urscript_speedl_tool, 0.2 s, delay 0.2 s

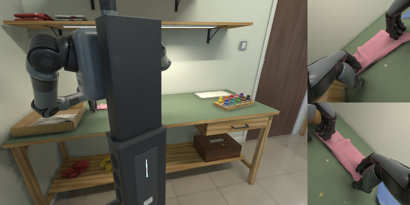R -304 472 1152, 0 100 1, -40 -1 92, 29, tips 17 24 124, 26 70 125, 6 70 125, -15 70 121. L -482 472 1105, 1 100 1, 18 1 -98, 26, tips 17 -26 123, 25 -69 124, 6 -67 124, -14 -68 121. Base. Camera 489, -1 36 93, 100 2 0

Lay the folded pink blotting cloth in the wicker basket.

speedl(in_tool([-0.002, 0.005, 0.000, -0.06, 0.00, 0.00]), a=5) # right
rq_move(219) # right
set_thumb([-0.002, 0.014, 0.001]) # right
set_index([-0.007, -0.022, 0.000]) # right
set_middle([0.000, -0.021, 0.001]) # right
set_ring([0.002, -0.021, 0.000]) # right
speedl(in_tool([0.003, -0.016, 0.000, 0.00, 0.00, 0.00]), a=5) # left
rq_move(225) # left
set_thumb([0.000, -0.015, 0.000]) # left
set_index([-0.002, 0.016, 0.000]) # left
set_middle([0.000, 0.017, -0.001]) # left
set_ring([0.001, 0.017, 0.000]) # left
set_base([0.000, 0.000, 0.00])
